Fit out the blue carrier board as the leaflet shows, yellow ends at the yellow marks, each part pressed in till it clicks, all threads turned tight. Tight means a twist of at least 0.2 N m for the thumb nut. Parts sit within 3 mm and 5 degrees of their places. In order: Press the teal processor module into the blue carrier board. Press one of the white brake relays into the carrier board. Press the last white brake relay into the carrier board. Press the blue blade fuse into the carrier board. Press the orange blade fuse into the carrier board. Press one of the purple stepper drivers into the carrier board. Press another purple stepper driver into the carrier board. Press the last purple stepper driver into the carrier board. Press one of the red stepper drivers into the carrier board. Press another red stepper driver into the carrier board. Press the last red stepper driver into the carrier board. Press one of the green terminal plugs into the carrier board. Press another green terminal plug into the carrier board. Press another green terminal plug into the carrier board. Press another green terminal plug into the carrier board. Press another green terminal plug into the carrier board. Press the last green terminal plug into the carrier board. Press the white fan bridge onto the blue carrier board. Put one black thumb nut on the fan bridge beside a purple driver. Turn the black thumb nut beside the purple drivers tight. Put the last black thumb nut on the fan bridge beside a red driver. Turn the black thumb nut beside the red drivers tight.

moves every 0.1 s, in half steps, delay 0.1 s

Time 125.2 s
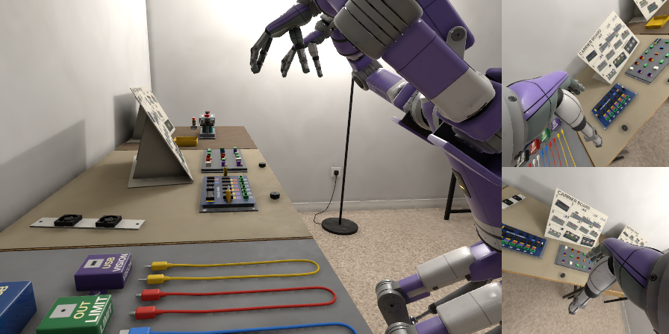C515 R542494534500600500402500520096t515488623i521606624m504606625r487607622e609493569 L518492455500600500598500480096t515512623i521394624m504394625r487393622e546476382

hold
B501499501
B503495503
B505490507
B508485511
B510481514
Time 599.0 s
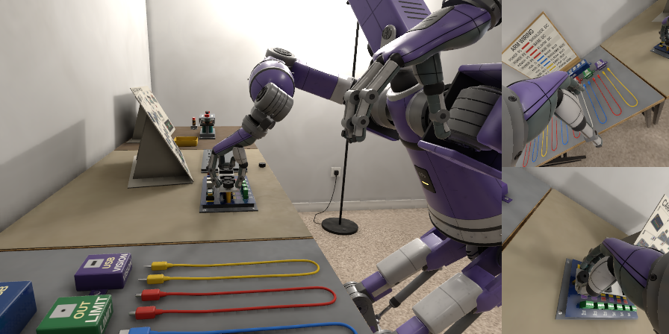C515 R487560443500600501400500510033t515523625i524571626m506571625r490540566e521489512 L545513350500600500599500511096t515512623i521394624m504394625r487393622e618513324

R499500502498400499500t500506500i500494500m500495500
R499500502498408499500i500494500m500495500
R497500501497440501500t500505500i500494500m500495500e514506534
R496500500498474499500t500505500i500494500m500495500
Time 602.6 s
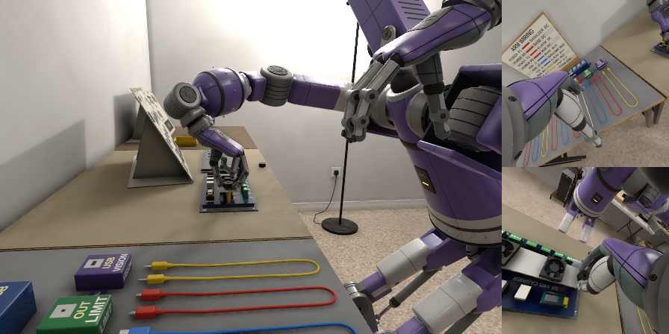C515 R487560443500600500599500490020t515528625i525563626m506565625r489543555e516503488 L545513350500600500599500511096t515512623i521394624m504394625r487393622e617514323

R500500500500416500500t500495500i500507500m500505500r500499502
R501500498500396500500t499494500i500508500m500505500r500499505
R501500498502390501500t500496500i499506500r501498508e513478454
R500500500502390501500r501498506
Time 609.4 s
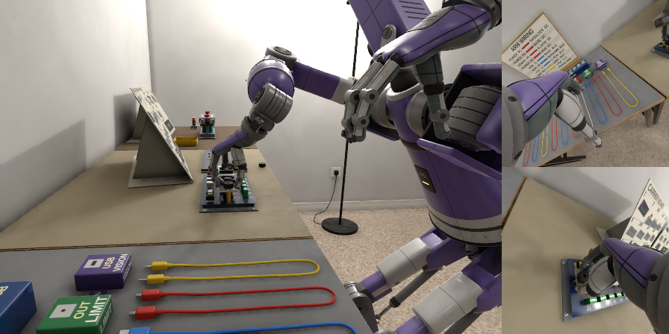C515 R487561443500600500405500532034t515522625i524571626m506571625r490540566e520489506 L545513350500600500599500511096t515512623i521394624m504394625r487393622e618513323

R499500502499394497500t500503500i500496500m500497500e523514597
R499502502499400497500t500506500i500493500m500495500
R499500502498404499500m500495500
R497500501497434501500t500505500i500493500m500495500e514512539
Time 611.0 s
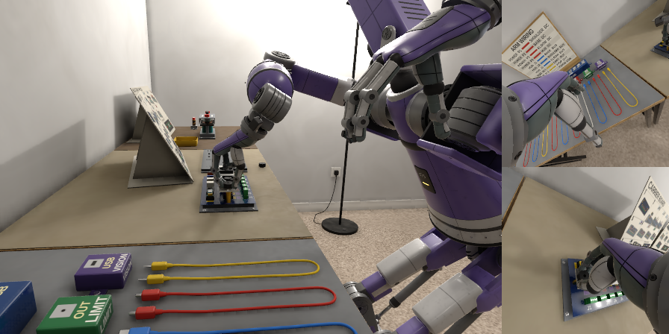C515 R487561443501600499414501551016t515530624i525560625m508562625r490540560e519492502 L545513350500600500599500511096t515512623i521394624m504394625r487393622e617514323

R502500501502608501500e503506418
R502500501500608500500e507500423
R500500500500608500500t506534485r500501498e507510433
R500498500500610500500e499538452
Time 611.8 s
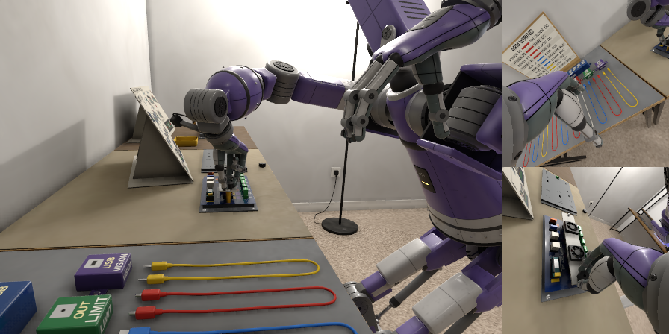C515 R487561443500600500556500583016t515530624i525560626m508563625r490542556e519501476 L545513350500600500599500511096t515512623i521394624m504394625r487393622e617513323

R500500500500608500500
R500500500500610500500e487504546
R500498500500606500500t509533486m497481491
R501498498500572500500
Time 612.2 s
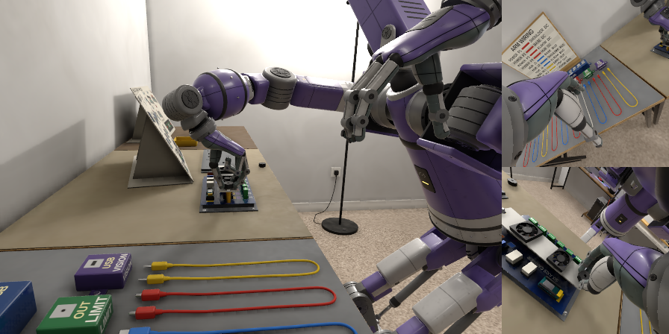C515 R487561443500600500598500518015t511531624i525559625m508564626r490543555e517504481 L545513350500600500599500511096t515512623i521394624m504394625r487393622e617514323

R501498498498532499500t515533486
hold
hold
R500496496500496500500t515528489i496486495m500484493
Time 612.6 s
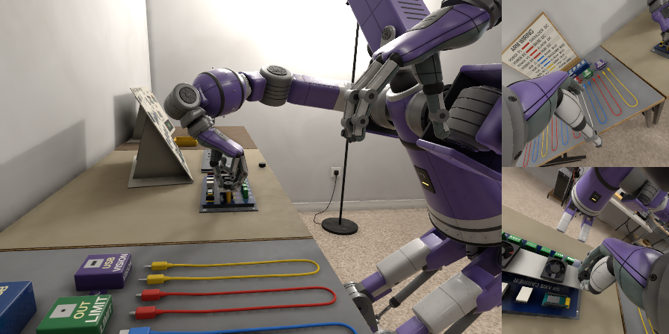C515 R487561443500600500599500486014t509532624i526558625m505563625r490543555e516503489 L545513350500600500599500511096t515512623i521394624m504394625r487393622e617514323

R500496496500494500500t506512497i498494498m500493497
R502496496499492502500t499500500i499500500m500501500
R501496498499484502500t499499500i499501500
R501496498500452500500t499499500i499502500m500502500
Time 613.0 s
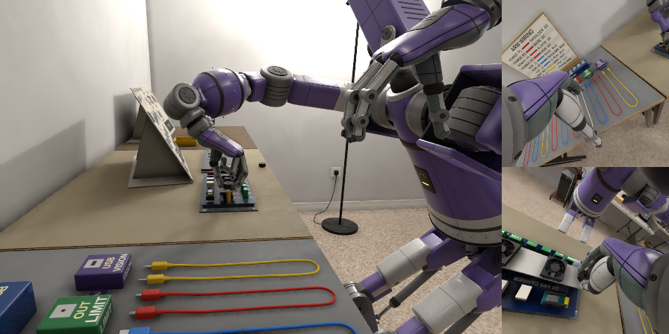C515 R487561443500600500599500489015t509531624i526559626m505563626r490543555e516503488 L545513350500600500599500511096t515512623i521394624m504394625r487393622e617514323

R501498498500418500500t500498499i500502499m500502499
R501500498502402501500t500496499i500504499m500504499r500500501
R500500500502396501500t504493500i500510499m500508500r500498505e515482456
R499500502502394501500t505494501i499510500m501505501r500499506
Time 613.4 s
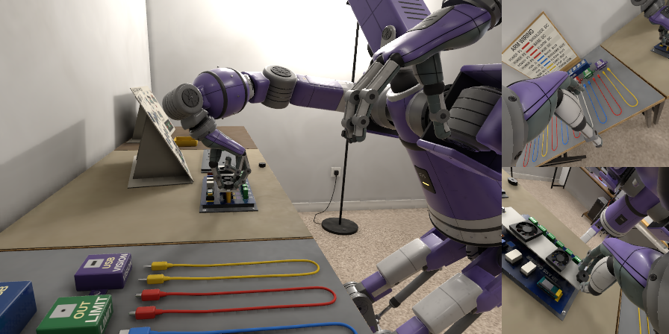C515 R487560443500600499593500537022t509528623i526563625m505566625r490543555e518504478 L545513350500600500599500511096t515512623i521394624m504394625r487393622e617514323

R499500502502396501500t505497501i498506500m501502500r500499506e503478503
R500500500502396501500r500499506e496490524
R500498500502396501500t502501500i499499500
R500498500500400500500r500499503
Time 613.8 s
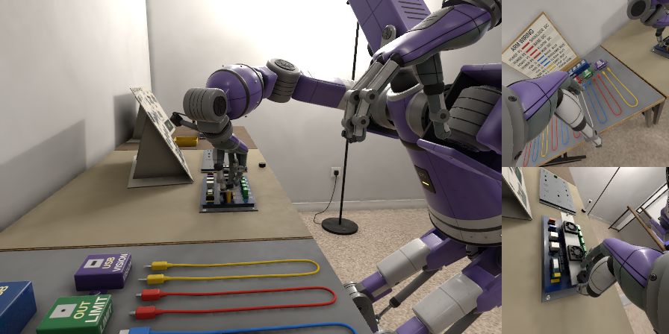C515 R487561443500600499540501592034t514522624i524572625m506571625r490541563e519500478 L545513350500600500599500511096t515512623i521394624m504394625r487393622e617514323

R500498500500400500500
R500500500500398500500r500500501
R500500500500398500500
R500500500500398500500
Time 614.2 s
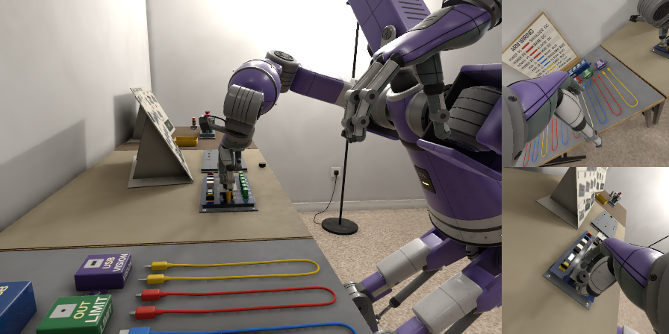C515 R487560443500600500467500594033t515523624i524571625m506571625r490540566e519493487 L545513350500600500599500511096t515512623i521394624m504394625r487393622e617514323

R502500501500398500500
R502500501500398500500e509482580
R500500500500400500500
R500500500500398500500
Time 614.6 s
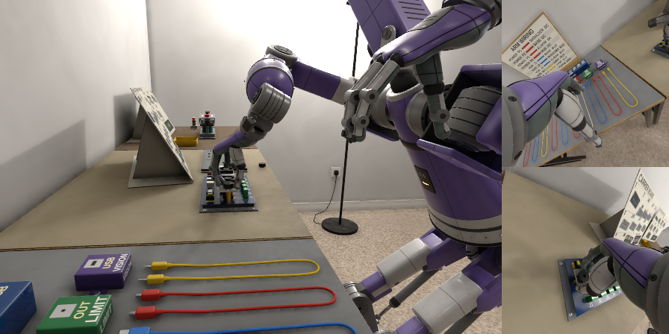C515 R487560443500600500411500546033t515523624i524571625m506571625r490540566e520488502 L545513350500600500599500511096t515512623i521394624m504394625r487393622e617514323

R499500502498400499500e519508593
R499500502499400497500
R499500502498400499500t500502500i500498500m500498500
R499500502498408499500t500505500i500496500m500496500
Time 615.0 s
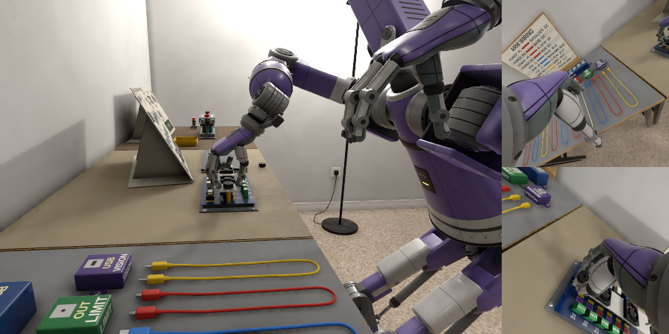C515 R487560443500600501404500473033t515523624i524571625m506571625r490540566e523489521 L545513350500600500599500511096t515512623i521394624m504394625r487393622e617514323

R497500501498416499500m500496500e513516540
R497500501498436499500t500504500i500496500m500495500
R496500500498464499500t500504500i500496500m500495500
Rt500504500i500496500
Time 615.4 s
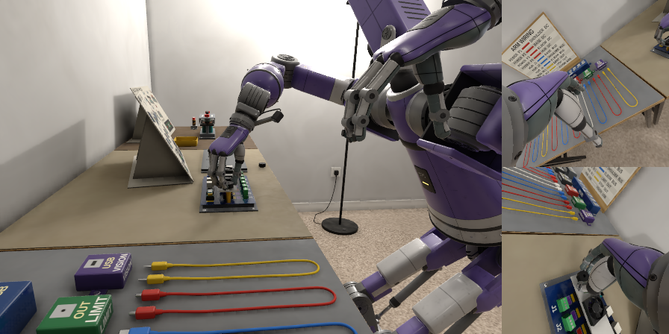C515 R487560443499600501437500423024t515528624i524567625m506566625r490540566e526493531 L545513350500600500599500511096t515512623i521394624m504394625r487393622e617514323

R500500500498502499500t500499500i500496500m500498500
R500500500500506500500i500496500m500501500
Rt500507498i499498499m500497498
R500502500501514498500t502520494i498492497m500491496r500500498
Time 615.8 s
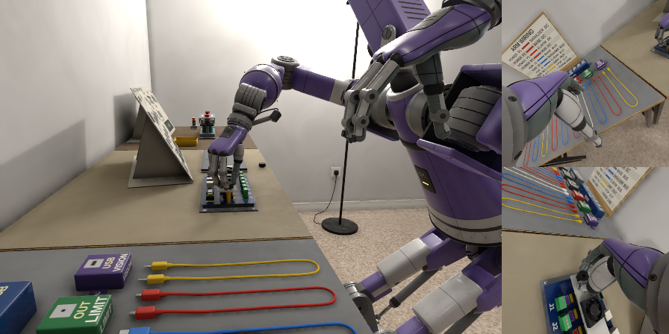C515 R487560443499600500440500420021t515527625i524564625m506564626r490540566e526494531 L545513350500600500599500511096t515512623i521394624m504394625r487393622e617514323

R502502501501536498500t502526491i498490496m499488495r500500497
R500500500500550500500t502520494i498491497m499490497e497478477
R498500499499556502500t504522493i498489497m499489496r500500497
R497498501500558500500t507522493m500489496r500500497
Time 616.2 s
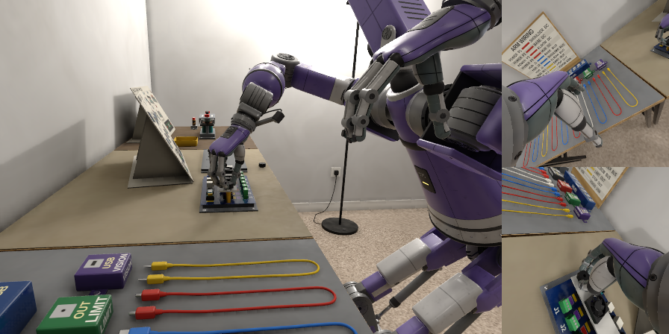C515 R487560443500600500424500435017t512531624i524563625m506563625r490540564e526491529 L545513350500600500599500511096t515512623i521394624m504394625r487393622e617514323

R498498499500558500500t508524491i498488496m500489495
R498500499500558500500t510527489i498487495m500487494r500500497
R500500500500556500500t512530487i497486494m499486493
R500498500500558500500t514531487i497487495m499485493r500501497e489486450
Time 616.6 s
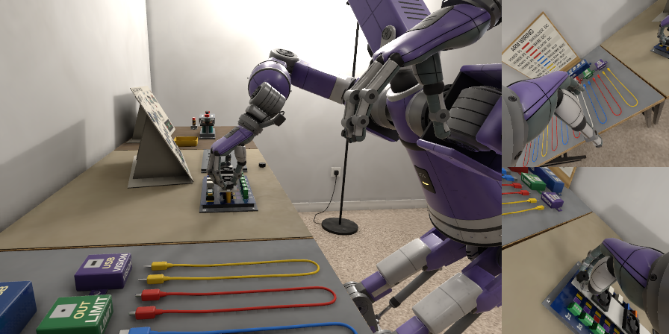C515 R487560443500600500404500471015t508531623i524561624m507562625r490540560e524489522 L545513350500600500599500511096t515512623i521394624m504394625r487393622e617514323

R500498500500558500500t516531487m498484493
R500498500500558500500t517530487r500501498
R500498500500558500500
R501498498503558499500t520530487i496485494m500487494r500501499
